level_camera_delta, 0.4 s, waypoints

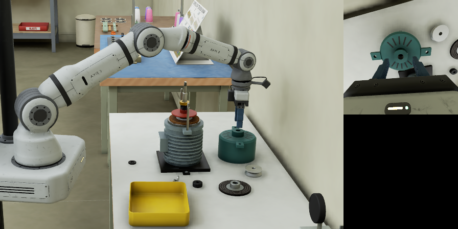R 258 675 1926, 0 100 0, -2 0 -100, 59. Base. Camera 1531, 1 32 95, 100 -3 0

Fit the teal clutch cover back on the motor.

R501536499500502500500 B500500500
